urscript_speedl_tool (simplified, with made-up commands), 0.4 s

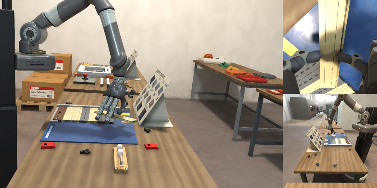R -93 472 1465, -1 100 -4, -56 -4 -83, 36, tips 0 -32 158, 30 102 174, 0 27 160, -30 105 172. Base. Camera 541, 2 23 97, 100 -9 0

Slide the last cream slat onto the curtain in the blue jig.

speedl(in_tool([0.142, 0.098, 0.057, -0.03, -0.08, 1.67]), a=5)
rq_move(220)
set_thumb([0.000, 0.000, 0.000])
set_index([0.000, 0.000, 0.000])
set_middle([0.000, 0.000, 0.000])
set_ring([0.000, 0.000, 0.000])
set_base([0.000, 0.000, 0.000])
